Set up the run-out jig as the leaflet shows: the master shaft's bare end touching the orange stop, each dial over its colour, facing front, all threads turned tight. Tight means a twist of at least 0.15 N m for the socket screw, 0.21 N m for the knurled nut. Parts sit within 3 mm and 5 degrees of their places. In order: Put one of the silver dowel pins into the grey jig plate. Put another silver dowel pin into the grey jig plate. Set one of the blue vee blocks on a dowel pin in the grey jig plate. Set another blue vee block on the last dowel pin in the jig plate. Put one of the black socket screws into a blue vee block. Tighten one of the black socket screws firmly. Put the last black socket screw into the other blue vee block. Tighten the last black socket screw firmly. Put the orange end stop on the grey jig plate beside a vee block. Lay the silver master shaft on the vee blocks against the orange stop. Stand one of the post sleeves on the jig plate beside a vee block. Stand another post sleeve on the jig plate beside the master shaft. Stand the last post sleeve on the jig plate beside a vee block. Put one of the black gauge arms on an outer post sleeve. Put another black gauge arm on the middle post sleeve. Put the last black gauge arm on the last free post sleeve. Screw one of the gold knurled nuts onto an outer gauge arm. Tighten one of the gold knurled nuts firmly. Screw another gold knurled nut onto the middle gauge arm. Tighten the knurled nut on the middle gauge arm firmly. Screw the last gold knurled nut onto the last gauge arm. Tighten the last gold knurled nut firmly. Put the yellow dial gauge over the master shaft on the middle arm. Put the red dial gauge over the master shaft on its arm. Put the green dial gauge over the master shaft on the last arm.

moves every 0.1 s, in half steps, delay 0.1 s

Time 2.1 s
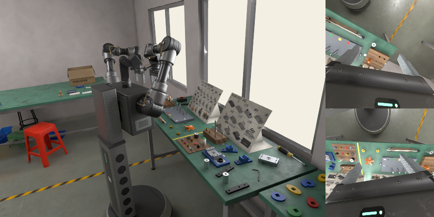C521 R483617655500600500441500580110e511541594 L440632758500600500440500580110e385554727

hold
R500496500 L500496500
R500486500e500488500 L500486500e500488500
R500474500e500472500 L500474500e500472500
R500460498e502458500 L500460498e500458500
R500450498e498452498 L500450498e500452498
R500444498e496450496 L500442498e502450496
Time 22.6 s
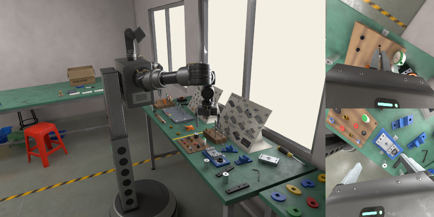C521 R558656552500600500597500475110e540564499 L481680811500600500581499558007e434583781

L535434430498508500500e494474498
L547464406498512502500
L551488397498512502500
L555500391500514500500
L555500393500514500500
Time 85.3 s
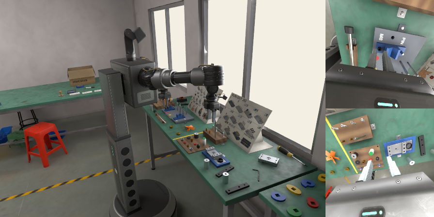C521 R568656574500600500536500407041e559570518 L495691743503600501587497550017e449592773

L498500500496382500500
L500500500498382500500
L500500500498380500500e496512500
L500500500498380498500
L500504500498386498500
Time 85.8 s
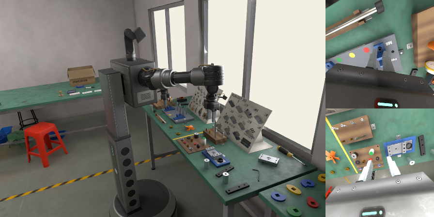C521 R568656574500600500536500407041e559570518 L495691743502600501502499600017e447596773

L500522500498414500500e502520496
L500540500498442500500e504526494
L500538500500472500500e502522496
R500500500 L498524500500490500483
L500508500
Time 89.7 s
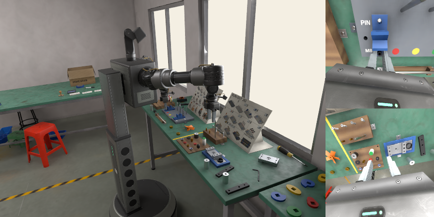C521 R568656574500600500536500407041e559570518 L494698743502600501514500401016e454589771

L500458500498434498500
L498482500498404498500
L500498500498386500500
L500502502498382500500e498512500
L500502502496382500500
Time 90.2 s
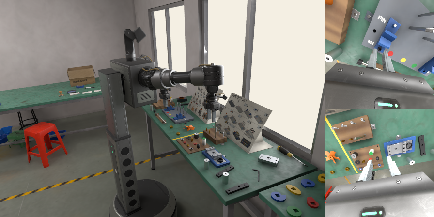C521 R568656574500600500536500407041e559570518 L495691743502600501575499434016e452589772

L500500500496382498500
L500498500498382498500
L500500500498382500500e498510500
L500500498496382500500
L500500500496380500500
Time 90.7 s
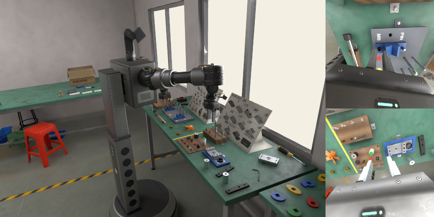C521 R568656574500600500536500407041e559570518 L495691743502600501595498531016e450592773

L500500500498382500500
L498500500498382500500e496512500
L500500500498382498500
L500500500498382498500
L500500500498382500500e496512500
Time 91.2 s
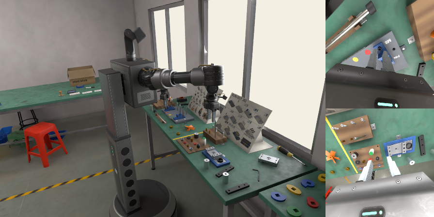C521 R568656574500600500536500407041e559570518 L495691743502600501522499597016e448596773

L500504500498388500500
L500522500498414500500
L498540500498442498500
L500538500498470498500
L500524500500490500484
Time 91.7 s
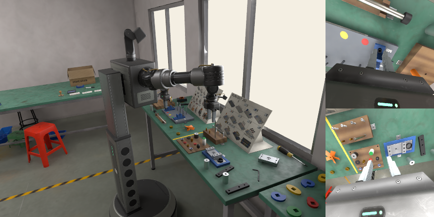C521 R568656574500600500536500407041e559570518 L494696743502600501449500586016e447602772

hold
hold
hold
hold
hold
hold
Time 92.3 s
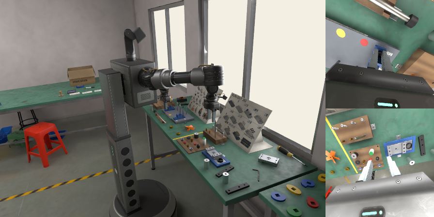C521 R568656574500600500536500407041e559570518 L495698743502600501448500585012e448602772

L500502500500544500500e504492500
L500502500502588500500
L500502500502612500500
L500502500502614500500e510482499
L500502500504616502500
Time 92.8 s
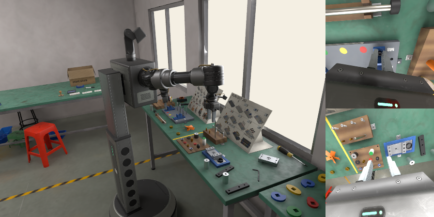C521 R568656574500600500536500407041e559570518 L495698743503600500512499599012e448599772

L500502500504614502500
L500502500504612502500
L500500500502612500500
L500500500502614500500e508482500
L500500500504614500500
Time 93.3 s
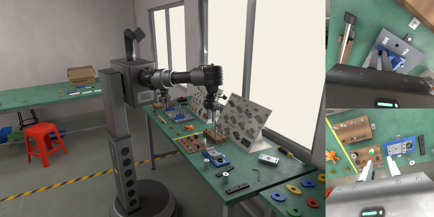C521 R568656574500600500536500407041e559570518 L495698743502600500590498544012e451596772

L500500500504614500500
L500500500504614500500e512482497
L500500500502612500500
L500500500502614502500
L500500500502614502500
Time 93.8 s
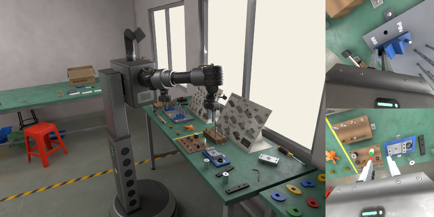C521 R568656574500600500536500407041e559570518 L494698743502600500586498449012e453592771

L500500500504614500500e504498498
L502500500504614500500
L502500500502606500510
L502500500502570500505
L502500500500528500500
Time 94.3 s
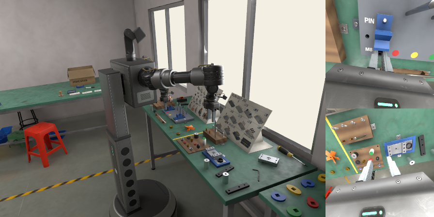C521 R568656575500600500536500407041e559570518 L495698743502600501515500401021e455590771

hold
hold
hold
hold
hold
hold
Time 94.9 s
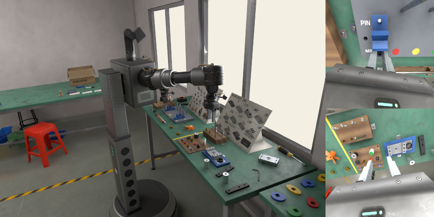C521 R568656574500600500536500407041e559570518 L495698743502600500513500401017e455590771

hold
L498474500500486500500
L498452500500468500500
L500458500500434500500
L500482500498404500500
L500498500496386500500e494508502
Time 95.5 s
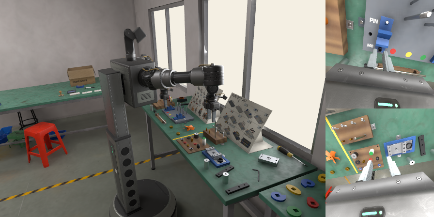C521 R568656574500600500536500407041e559570518 L495691743502600501552500415017e452588772

L500502502498382498500
L500500500498382498500
L498500498498382500500
L498500500496382500500
L500500500498380500500e494510502
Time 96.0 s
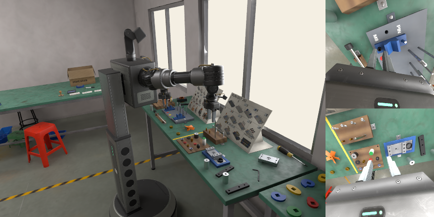C521 R568656574500600500536500407041e559570518 L494691743502600501600498500017e450591773

L500500500498380498500
L502500500498380498500
L500500500496382498500
L498500500496382500500e496508500
L500500500498382500500
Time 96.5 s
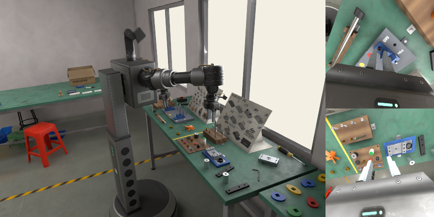C521 R568656574500600500536500407041e559570518 L494691743503600501550498586017e448594773

L500500500498384500500
L500502500498382500500
L500504500498386498500
L500522500498412498500e498520498
L500540500498440498500e500524496
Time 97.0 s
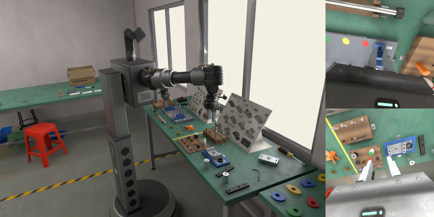C521 R568656574500600500536500407041e559570518 L495693743502600501459500591017e447599773

L500538500498472500500
L500522500500490500483
L500508500
hold
hold
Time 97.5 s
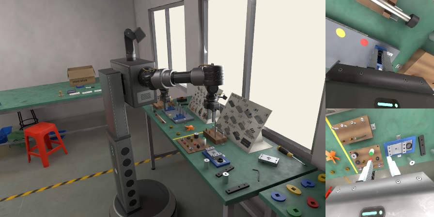C521 R568656574500600500536500407041e559570518 L495699743502600501448500585012e448602772

hold
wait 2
L498500498500544500500
L498500498502588500500
L498500498502612502500
L498500500502614502500e512480499
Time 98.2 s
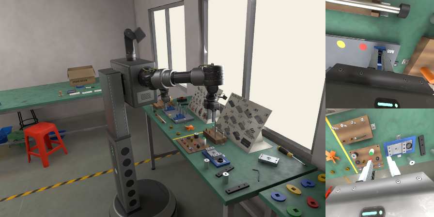C521 R568656575500600500536500407041e559570518 L495699743503600501492499600012e448601772

L498500500502616502500
L498500500504616502500
L498500500504612502500
L498498500504614500500
L500498500504614500500e514480497
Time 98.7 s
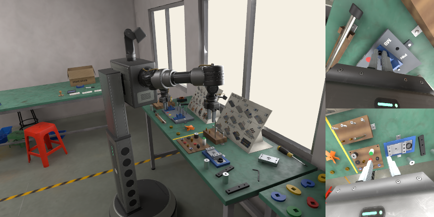C521 R568656574500600500536500407041e559570518 L495699743502600500580498560012e450597772

L500498502504614500500
L500498502504612502500
L500498502504612500500
L500498502504612500500e512478497
L500498502502614500500
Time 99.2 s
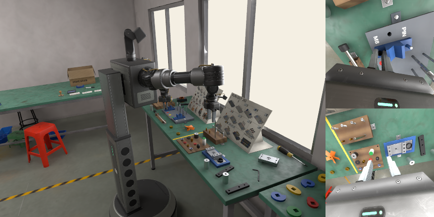C521 R568656574500600500536500407041e559570518 L494699743502600501594498467012e453593771

L500498502504614500500
L502498502504614500500e500500500
L502498502504614500500
L502498500502606502510
L502498500502570500505
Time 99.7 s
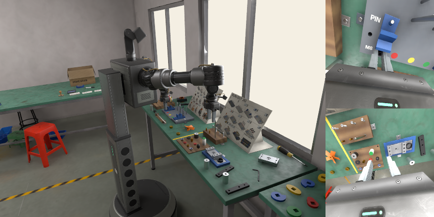C521 R568656575500600500536500407041e559570518 L494699743502600500525500403014e454591771

hold
hold
hold
hold
hold
